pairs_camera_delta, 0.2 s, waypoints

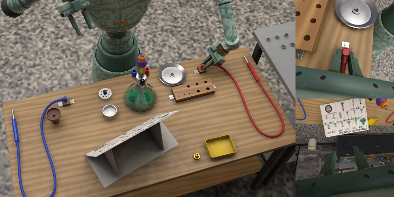R -249 -272 1516, 36 86 37, 80 -49 36, 43. L 309 -179 2134, -63 58 52, -30 -80 53, 17. Base. Camera 1719, 3 -55 -84

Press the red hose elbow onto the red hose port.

R: position x=+0 y=+0 z=+0 | L: position x=+1 y=-8 z=-11 rotation rx=+0.0 ry=+0.0 rz=+0.0 grip=-17 | base forward=+0 left=+0 turn_left=+0.0
